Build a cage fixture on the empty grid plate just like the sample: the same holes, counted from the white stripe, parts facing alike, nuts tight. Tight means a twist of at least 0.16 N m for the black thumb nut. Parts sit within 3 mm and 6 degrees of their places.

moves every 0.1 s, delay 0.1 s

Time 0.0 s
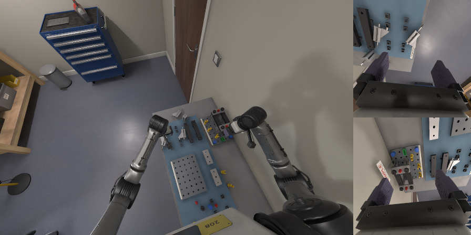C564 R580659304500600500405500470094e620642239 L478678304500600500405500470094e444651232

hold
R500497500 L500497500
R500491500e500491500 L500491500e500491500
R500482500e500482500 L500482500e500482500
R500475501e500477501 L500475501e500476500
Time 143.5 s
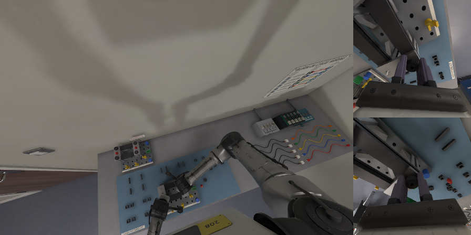C564 R503722240500600500541499591025e565644281 L474721213500600500457500410025e451648140

R500500501500556500500 L500500501500556500500
R500500500500556500500 L500500501500556499500
R500500500501556501500 L500500500500555499500
R500500500501555500500 L500500500500555499500
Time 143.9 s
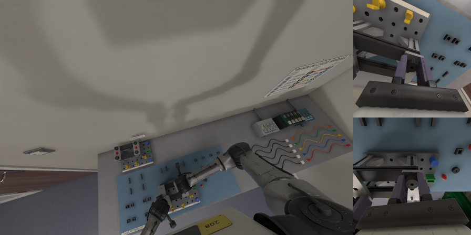C564 R503722240501600500593499536024e574650270 L474722213500600500406500465024e431651149

R500500501501555500500 L501500500500556499500
R500500501500555500500 L501500501500555499500e466502534
R501500501501555501500 L501500501500554499500
R501500500501555500500 L501500501500555499500
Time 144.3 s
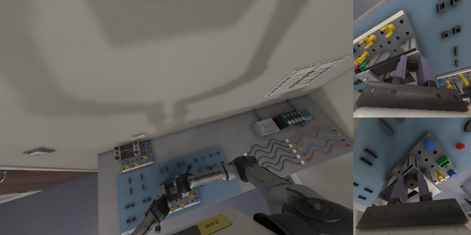C564 R503722240501600500591499459024e580655255 L474722213500600500409500542024e416652161

R501500500501555500500 L501500500500555499500
R500500501501555500500 L502500500500555499500
R500500500501555500500 L502500500500555499500
R500500500501555500500 L502500500500554499500
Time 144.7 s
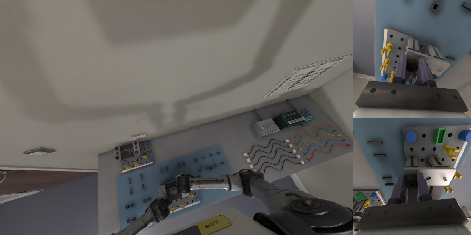C564 R503722240500600500534500406024e583659239 L474722213500600500467500594024e406652175

R501500500501555500500 L501501500500554499500
R501500500501555500500 L501501500500555499500
R501500500501555500500 L501501500500555500500
R501500500500554500500 L501500500500555500500e492494539
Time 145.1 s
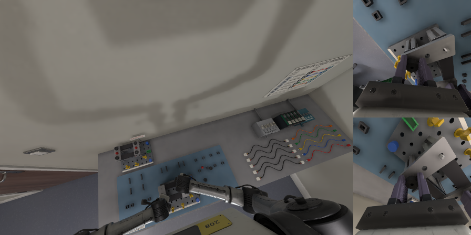C564 R503722240500600500457500410024e581660221 L474722213500600500543500590024e400650188

R500500500500555500500 L501500500500555500500
R500500500500555500500e481495459 L501500500499554500500
R500500499501551500500 L501500500500551500500
R501501499501532500500 L500500500500533499500
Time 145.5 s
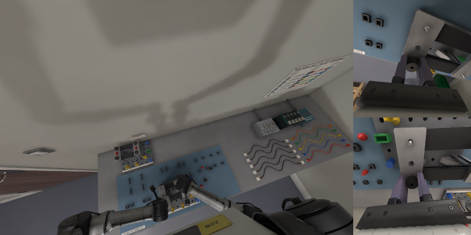C564 R503722240500600500409500458024e574659203 L474722213500600500591500541024e398648204

R500500499500513499500
L501500500500502500500
hold
R501501499500499500500
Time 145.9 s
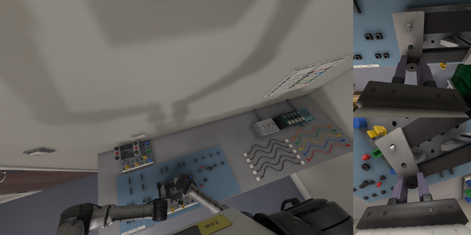C564 R503722240500600500400500497024e570658197 L474722213500600500600500504024e398647210

hold
hold
R500501500500496499510 L500500500500496499510
R500501500500490499507 L500500500500490500507
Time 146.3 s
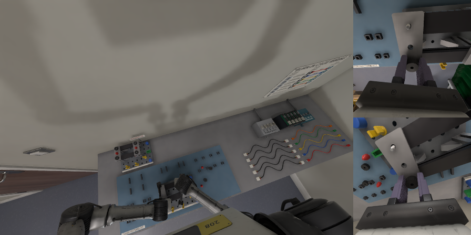C564 R503722240500600501400500496024e570658197 L474722213500600500600500504024e398647210

R500500499500480500500 L501500500500480500500
R500500499499470500500 L501500499500470500500
R500500500499458500500 L501500499500459499500
R500500501500450500500e518505543 L500500500500450500500
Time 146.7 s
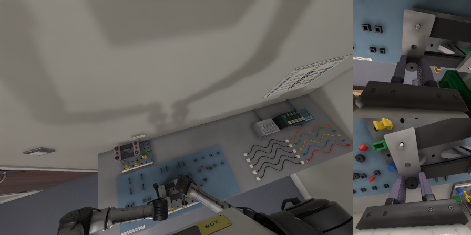C564 R503722239500600500405500470031e574659202 L474722213500600499595500530031e398648205

R500500500500446500500 L499500501500446500500
R500500500500445500500 L500500500500445500500
R500500501500445500500 L499500500500445501500
R500500501500445499500 L500500499500445501500
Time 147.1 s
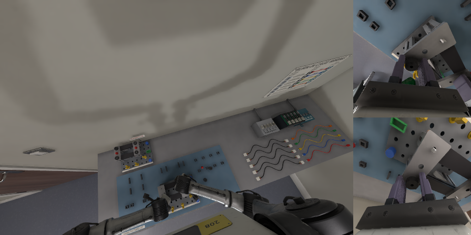C564 R503722240500600501451501413031e581660220 L474722213501600499550500587031e400650190

R500500500499445499500 L501500500500446500500
R500500500499444500500 L500500500500445500500
R500500500499445500500 L500500500500445501500e517502469
R500500500499445500500 L500500500500445501500
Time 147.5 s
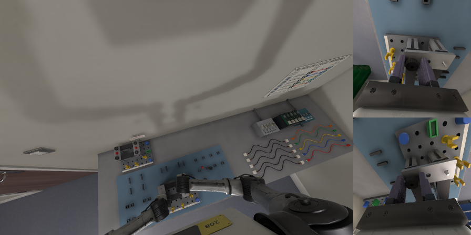C564 R503722240500600501528500404031e583659238 L474722213501600499473501596031e406652175

R499500500499445500500 L500500500500445500500
R500500500500445500500 L500500500500446500500
R501499500500445500500 L501500500500446500500
R500499500499445500500 L500500500500445501500
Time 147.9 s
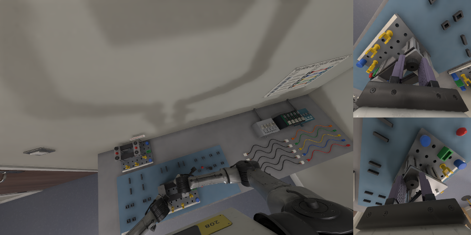C564 R503722240500600501588500453031e581656254 L474722213501600499413501549031e415652162

R500500500499445500500 L500500500500445501500
R499500500500445500500 L500500500500445501500e537497472
R500500500500445500500 L500500500500445500500
R499500500500445500500 L500500500500445500500
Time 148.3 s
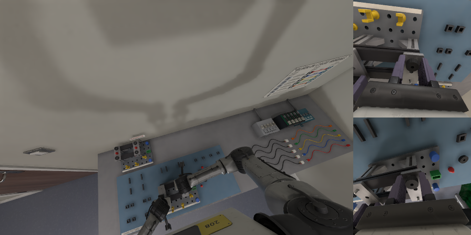C564 R503722240500600501595500530031e575651268 L474722213500600499404500471031e429652150

R500500500500445499500 L501500500500445501500
R500500500499448499469 L501500500500449501469e547491484
R500499501499463500500 L500500500500464501500
hold
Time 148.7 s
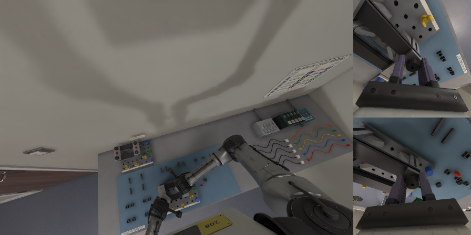C564 R503722240500600501546499589031e566645281 L474722213501600499452500412031e449648141

R500500499500515500500 L500500500501514500500
R500500499500540500500 L501500501501540500500
R500501500500553500500 L501500501500553500500e449510518
R500501500500556500500 L501500501500555499500
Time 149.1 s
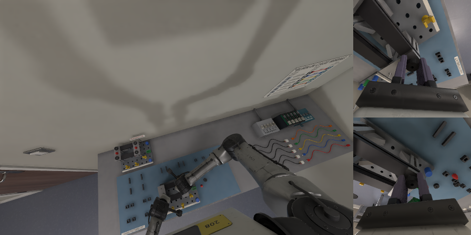C564 R503722240500600500556500583024e568645279 L474722213500600500442500419025e446649142

R500501500500556500500 L500500500500555499500
R500501500500556500500 L501500500500555499500
R500501500501556500500 L501500500500555499500
R500501500501556500500 L501501500500555499500
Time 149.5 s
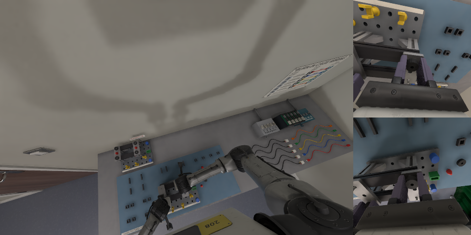C564 R503722240500600500598500518024e576652266 L474722213499600500401499484025e427652152

R500501500501556500500 L501500500500555499500
R500501500500556500500 L501500500500555499500e468500534
R500501500500556500500 L501500500500555499500
R500501500500556500500 L501500500500555499500
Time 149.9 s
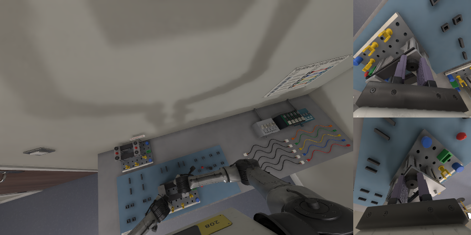C564 R503722240501600500582500442024e581656252 L474722213499600500419500559025e413653165

R500501500501555500500 L501500500500555499500
R500501500501555500500 L501500500500554499500
R500501500501556500500 L501500500500554499500
R500501500500556501500 L501500500500555499500
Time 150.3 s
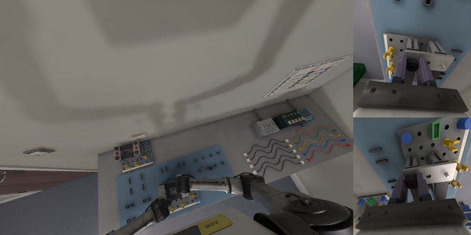C564 R503722240501600500516500401024e582659235 L474722213500600500486500599025e404652178

R500501500500556501500 L501500500500555500500
R500501500500555500500 L500501500500555500500
R500501500501555500500 L500501500500555500500
R500501500501555500500e485497458 L500500500500555500500
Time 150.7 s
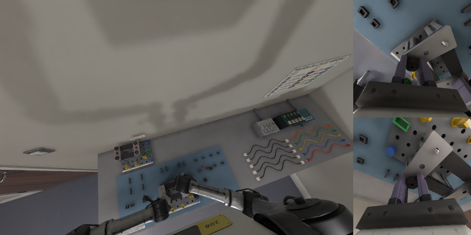C564 R503722240500600500440500420023e580660217 L474722213500600500560500580025e399650192

R500501500501556500500 L501500500500555500500
R500501500500552500500 L501501500500551500500e499492540
R501501500500533500500 L500501500500533500500
R501501500500513500500
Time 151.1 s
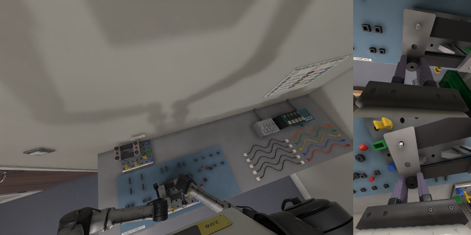C564 R503722240500600500401500485023e572658200 L474722213500600500599500515025e398647208

hold
hold
R500501500501495500510 L501500500500495500510
R500501500501490500508 L501500500500490500506
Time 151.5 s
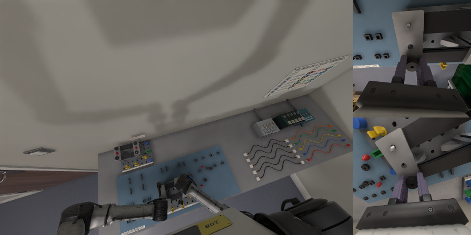C564 R503722240500600500400500497023e570658197 L474722213500600500600500503025e398646211

R500501500500480500500 L501500500500480500500
R500501500500469499500 L500500500500470500500
R500500500500457499500 L500500500500458500500
R500499500500449500500 L500500500500450500500
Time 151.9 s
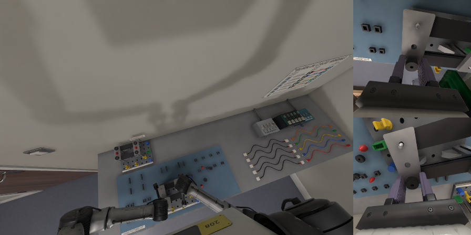C564 R503722240500600500404501471033e574659203 L474722213500600500596500529031e398648206

R500499501499446500500 L500500500500446500500
R500500501499445500500e515502548 L500500500500445500500
R499500500499444500500 L499500500500445500500
R501500500500444500500 L500500500500445500500
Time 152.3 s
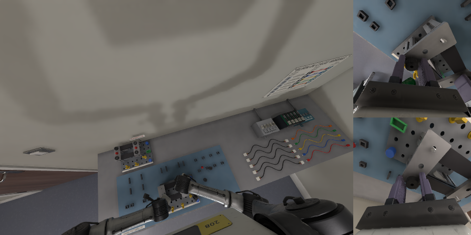C564 R503722240501600500450501413031e580660220 L474722213500600500550500587031e400650191

R500500500500445500500 L500500500500445501500
R500500500499445500500 L500500500500445501500
R500500500499445500500 L500500500500445500500
R500500500499445500500 L501500500500445500500
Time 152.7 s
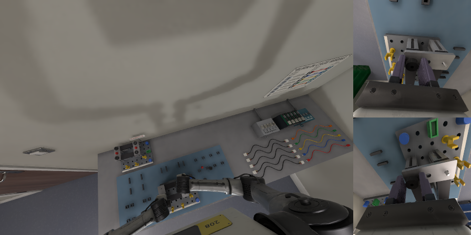C564 R503722240500600501528501404031e583659238 L474722213500600499473501596031e405652176

R500500500499445500500 L501500500500445500500
R500500501500445500500 L500500500500445501500e524500470
R500500500500445500500 L500500500500445500500
R500500500499445500500 L500500500500446500500
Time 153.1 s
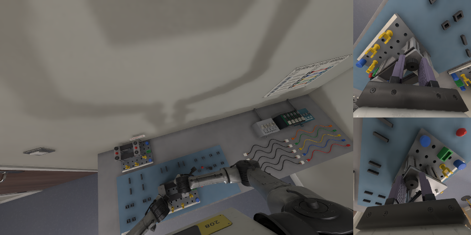C564 R503722240500600501588500453031e581656254 L474722213500600499412501548031e415652162

R500500500499445499500 L500501500500446501500
R500500500500445500500 L501500500500445501500
R499500500500445500500 L500500500500445500500
R500500500499445500500 L500500500500445500500e543494476
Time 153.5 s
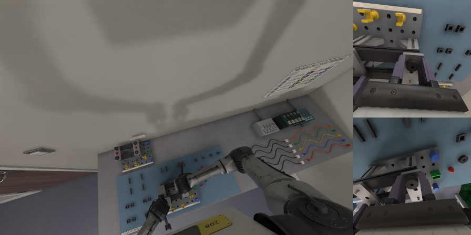C564 R503722240500600501595500530031e575651268 L474722213500600499404500472031e429652150

R499499500499445500500 L500500500500445501500
R500499500500448500469 L501500500500448501469
R500500500500463500500 L501500499500464500500
L499500500
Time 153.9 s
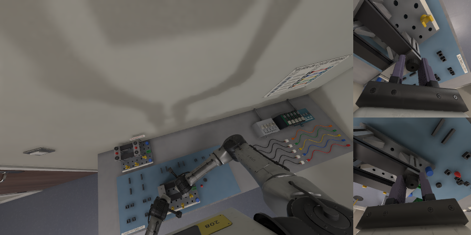C564 R503722240500600500547500588031e566644281 L474722213501600499452500412031e449648141

R499500500500515500500 L499499501501515501500
R500500500500540500500 L500500501501540500500e459508512
R500500499500553500500 L500500501500553500500
R500500500500555500500 L500500501500555500500
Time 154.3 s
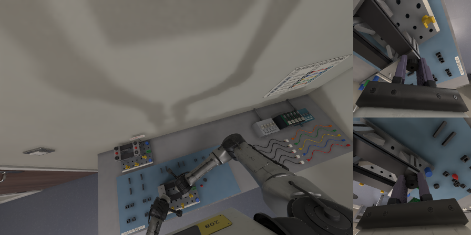C564 R503722240500600500557500582025e568645279 L474722213500600500441500419024e445649142

R500500500500556500500 L501500500500555500500
R500500501500555500500 L500500500500555499500e456505528
R500500501500555500500 L500500500500555499500
R500501501501555500500 L501500500500555499500
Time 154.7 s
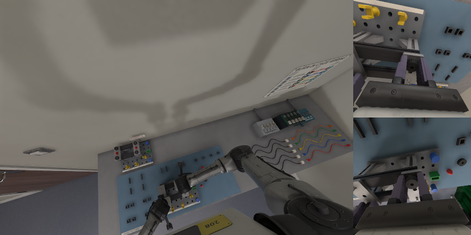C564 R503722240501600500598499517025e576652266 L474722213500600500401500485024e426652152

R501501500501556500500 L501500500500555500500
R501501500501555500500 L501500500500554500500
R501500500501555500500 L501500500500554499500
R500500500501555500500 L501500500500555499500
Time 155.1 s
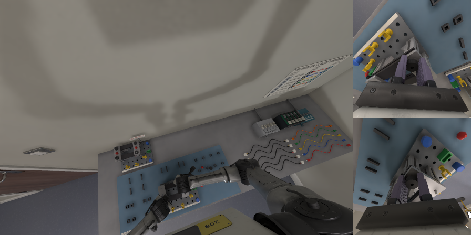C564 R503722240500600500581500442025e581656252 L474722213500600500419500559024e413652164

R500500500500555500500 L501500500500555500500e478498537
R500500500500555500500 L501500500500555500500
R500500500501555500500 L501500500500555500500
R501500500501555500500 L501501500500554499500
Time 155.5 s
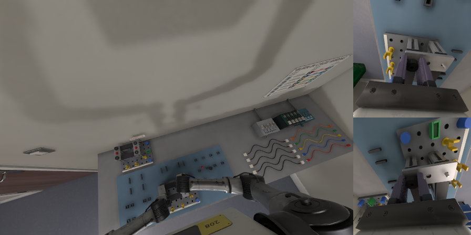C564 R503722240501600500515500401025e582659235 L474722213500600500486500599024e404652179

R501500500501555500500 L501501500500554499500
R500500500501554500500 L501501501500554500500
R500500500501555500500 L501500500500555500500
R500500500500555500500 L501500500500555500500
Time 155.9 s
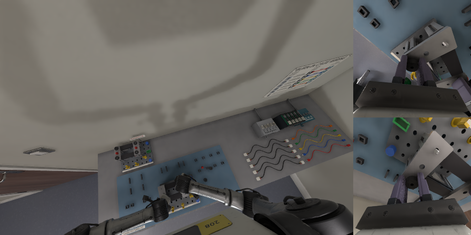C564 R503722240500600500441500420025e580660217 L474722213500600500560500580024e399650193

R500501500500555500500e481495459 L501500500500555499500
R500501500501552500500 L501500501500552499500
R500501499501533500500 L500500501500533499500
L500500500500513500500
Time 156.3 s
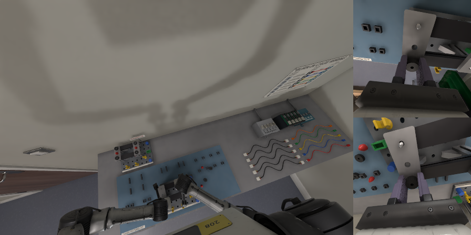C564 R503722240500600500401500485025e572658200 L474722213500600500599500515024e398647208

hold
hold
R500501500500496499510 L500500499500496500510
R500501500500490499506 L500500500500490500507
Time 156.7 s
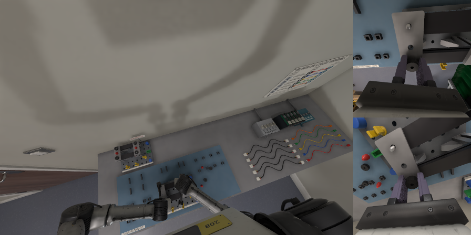C564 R503722240500600501400500496025e570658197 L474722213500600500600500503024e398647211

R500500500500480500500 L501500500500480500500
R500500499500469500500 L501500500500470500500
R500500500500457500500 L500500499500459500500
R499500500500449500500 L499500500500450500500
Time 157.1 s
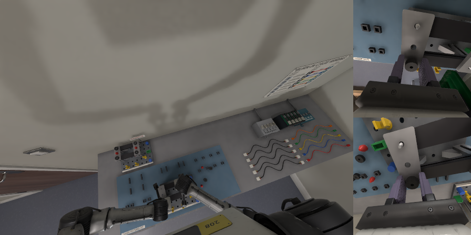C564 R503722240500600501404500471031e574659203 L474722213500600500595500530032e398648205

R500500501500445499500e517504548 L500500500500446500500
R500500500499444499500 L501500500500445500500
R500500501499444499500 L500500500500445500500
R500500500499445500500 L499500500500445500500e511503468
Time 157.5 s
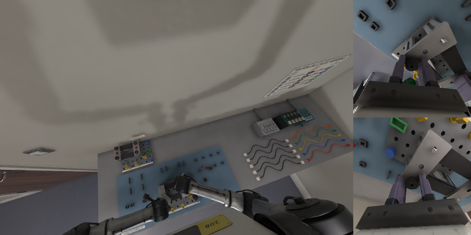C564 R503722240501600501451501413031e580660221 L474722213500600500550500587031e400650190

R500500499499445500500 L500500500500445500500
R500500500499445500500 L500500501500445500500
R500500500499445500500 L500500499500445500500
R500500500500445500500 L500500500500445501500
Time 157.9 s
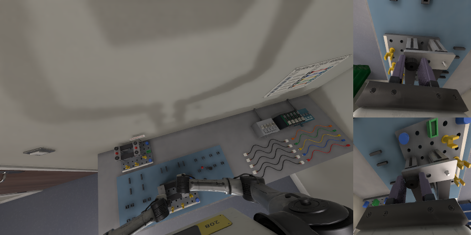C564 R503722240501600500528500404031e582659238 L474722213501600500473501596031e405652176

R500500500500445500500 L501500500500446501500
R500500500499445500500 L500500500500445500500
R500500500499445500500 L500500500500445500500
R500500500499445500500 L500500500500445500500e530499471
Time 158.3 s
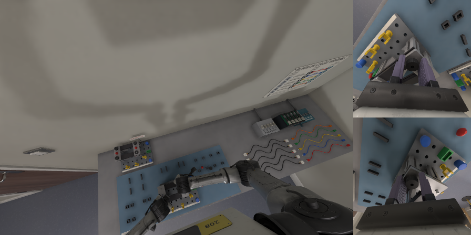C564 R503722240500600501588500453031e580656254 L474722213500600500412500548031e415652162

R501499501500445500500 L501500500500445500500
R500499500500444500500 L500500500500445500500
R500500500500444499500 L500500500500445501500
R499500500499445499500 L500500500500446501500e544494477
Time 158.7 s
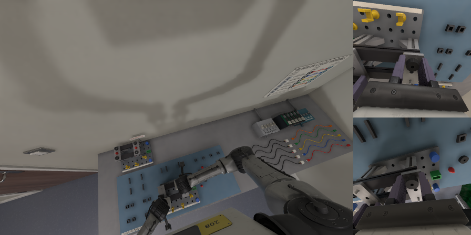C564 R503722240500600501595500530031e575651269 L474722213501600500404501471031e429652150

R499500500499445500500 L500500500500446500500
R500500500499448500469 L500500500500449500469
R501500500500463500500 L501500499500463500500
L500500500500484501500
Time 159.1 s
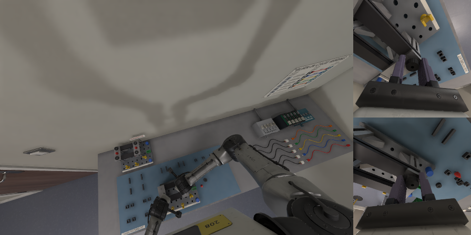C564 R503722240500600500546500589031e566644281 L474722213501600500452500413031e448649141

R499500499500515500500 L500500501500515501500e483504505
R499500500500540500500 L500500501500540500500
R500500500500553500500 L499500500500553500500
R500500500500556500500 L500500500500556500500
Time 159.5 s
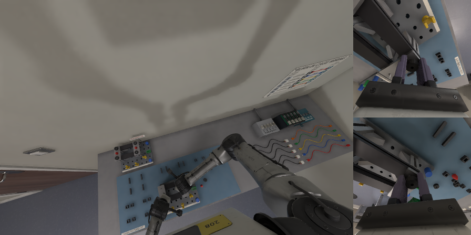C564 R503722240500600500556499583024e567645279 L474722213500600500442500418025e445649142

R500501500500556500500 L500500500500556500500e452507526
R500501500500556500500 L500500500500555499500
R500501500501555500500 L500500501500555499500
R500501500501555500500 L501500501501555500500
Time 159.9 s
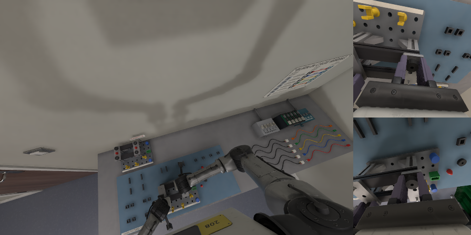C564 R503722240501600500599499517024e576652267 L474722213500600499401500485025e426652152

R500501500501555501500 L501500500501555499500
R500501500500555501500 L501500500500554499500
R500501500500555500500 L501500500500554499500
R500501500500556500500 L501500500500555500500
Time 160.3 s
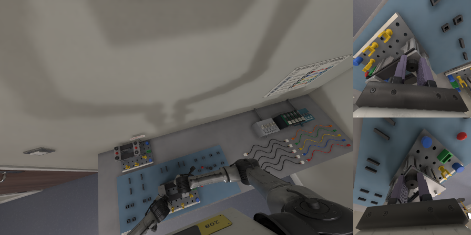C564 R503722240500600500582500442024e581656252 L474722213500600500419500559025e413652165

R500501500501555500500 L501500500500555499500
R500501500501555500500 L501500500500555499500e481497537
R500501500501555500500 L501500500500555499500
R500501500501555500500 L501500500500555500500
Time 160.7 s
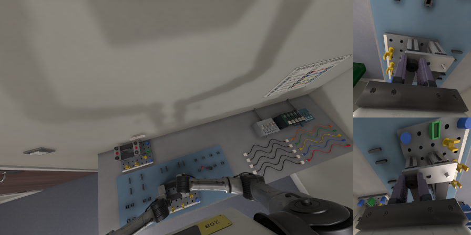C564 R503722240500600500525500403024e583659235 L474722213500600500476500597025e404652179

R500501500501555500500 L501500500500555500500
R500501500501555500500 L501500500499555500500
R500501500500555500500 L501500500499554500500
R500501500500555500500 L501500500500554499500
